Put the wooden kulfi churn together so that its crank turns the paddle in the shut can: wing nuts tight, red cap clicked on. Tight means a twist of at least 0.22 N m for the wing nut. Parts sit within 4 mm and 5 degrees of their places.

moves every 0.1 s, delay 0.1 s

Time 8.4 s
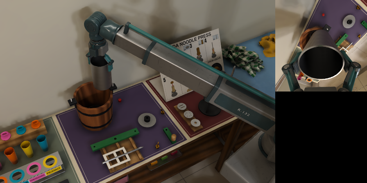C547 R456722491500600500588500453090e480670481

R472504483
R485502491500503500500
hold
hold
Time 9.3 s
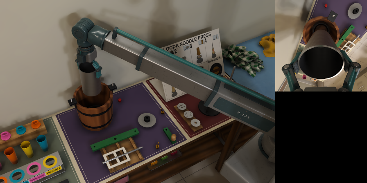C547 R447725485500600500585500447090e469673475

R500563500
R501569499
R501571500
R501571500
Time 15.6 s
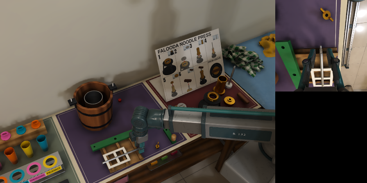C547 R503798435499600500542500409031e527736429

hold
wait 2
R500500500500500500478
hold
hold
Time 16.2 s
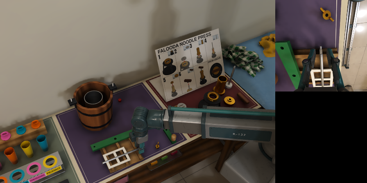C547 R503798435499600500542500409031e527737429

hold
hold
hold
hold
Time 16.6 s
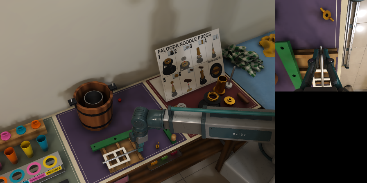C547 R503798435499600500542500409010e527737429

R500500500500500500497
R500500500500500500506
hold
hold
hold
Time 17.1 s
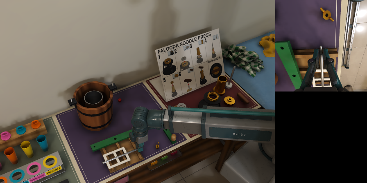C547 R503798435499600500542500409010e527737429

hold
R498486499
R496471498501500499500
R490452495
R485441493
R477436489
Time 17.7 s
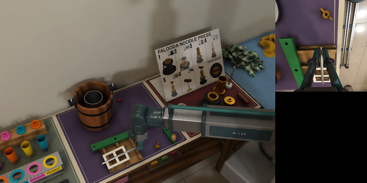C547 R502791434500600500542500409010e526731428

R471436486
R465438483
R462439481
R463438482
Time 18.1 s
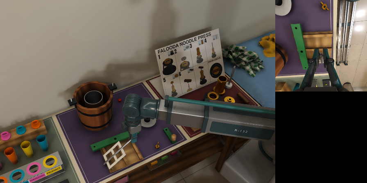C547 R492769430500600501542501409010e515711424

R467436485
R474437494
R480439505
R481443520500499499500
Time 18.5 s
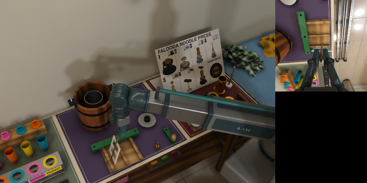C547 R483752426500600501542501409010e507698421

R479445533
R475447542501499498500
R474449547501499498500
R473451549501498498500
